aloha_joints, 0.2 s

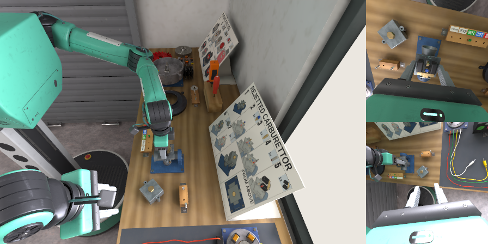R joints 126 80 -118 116 -72 71 18, 515 -379 303, 24 35 -90, 29 -92 -28, 39. L joints 72 1 -79 76 -110 96 -103, 591 -108 120, 0 0 -100, -9 100 0, 59. Torso joints 657. Base. Camera 694 -529 764, -4 66 -75, 100 6 0
[1.264, 0.019, -1.372, 1.319, -1.921, 1.672, -1.799, 0.54, 2.201, 1.399, -2.052, 2.020, -1.259, 1.243, 0.321, 0.35, 0.657, 0.000, 0.000, 0.000]

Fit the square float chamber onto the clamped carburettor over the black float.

[1.274, 0.020, -1.366, 1.322, -1.913, 1.682, -1.798, 0.54, 2.186, 1.397, -2.056, 2.037, -1.285, 1.212, 0.319, 0.35, 0.657, 0.000, 0.000, 0.001]
